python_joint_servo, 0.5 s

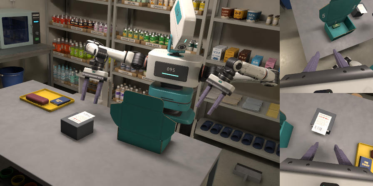R joints 127 72 -114 115 -92 79 46, 484 -352 115, 41 -2 -91, -6 -100 -1, 69. L joints 138 76 -111 123 -68 75 26, 414 244 181, 35 -36 -86, -41 -89 20, 60. Torso joints 309. Base. Camera 1672 304 718, -89 -28 -37, -34 94 9
right.servo_j([2.217, 1.262, -1.982, 2.013, -1.605, 1.377, 0.806])
right.gripper.move(0.069)
left.servo_j([2.410, 1.326, -1.941, 2.143, -1.180, 1.314, 0.452])
left.gripper.move(0.060)
torso.move(0.309)
base.move(0.000, 0.000, 0.000)

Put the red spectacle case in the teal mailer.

right.servo_j([2.207, 1.372, -2.007, 1.870, -1.777, 1.535, 1.115])
